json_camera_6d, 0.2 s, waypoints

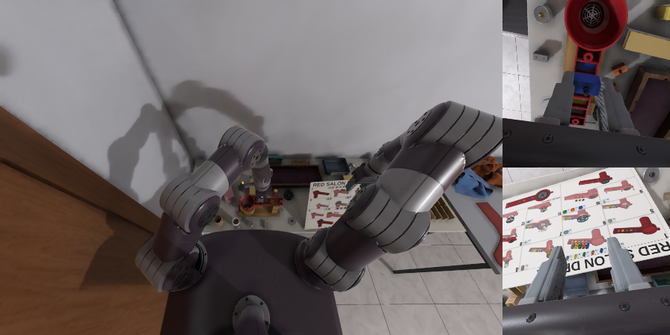R 434 83 708, 0 56 83, -100 0 0, 50. L 44 145 852, 0 55 84, 0 -84 55, 30. Base. Head 0 56. Camera 1732, 0 -56 -83
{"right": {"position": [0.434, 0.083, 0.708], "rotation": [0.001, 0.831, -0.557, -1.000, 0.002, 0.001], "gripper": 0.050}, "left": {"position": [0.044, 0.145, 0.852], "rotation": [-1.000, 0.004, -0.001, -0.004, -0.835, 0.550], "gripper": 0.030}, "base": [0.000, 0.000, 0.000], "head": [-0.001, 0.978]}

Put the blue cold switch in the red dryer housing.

{"right": {"position": [0.433, 0.082, 0.708], "rotation": [0.001, 0.831, -0.557, -1.000, 0.003, 0.002], "gripper": 0.050}, "left": {"position": [0.044, 0.144, 0.851], "rotation": [-1.000, 0.004, -0.001, -0.004, -0.835, 0.551], "gripper": 0.026}, "base": [0.000, 0.000, 0.000], "head": [-0.002, 0.978]}
